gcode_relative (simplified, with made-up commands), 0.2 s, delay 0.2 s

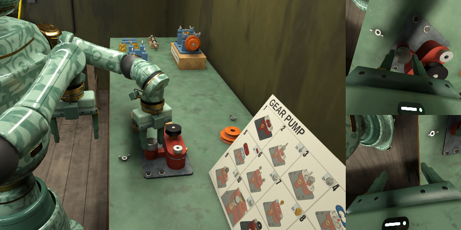R 361 -76 150, 0 1 -100, 89 45 0, 90. L 527 69 64, -1 1 -100, 70 71 0, 46. Base. Camera 748 -662 607, -18 85 -50, 97 23 4

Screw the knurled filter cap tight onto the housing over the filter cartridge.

T2 G91 G1 X0.0 Y0.0 Z0.0 A0.1 B-0.1 C24.0 S45.9
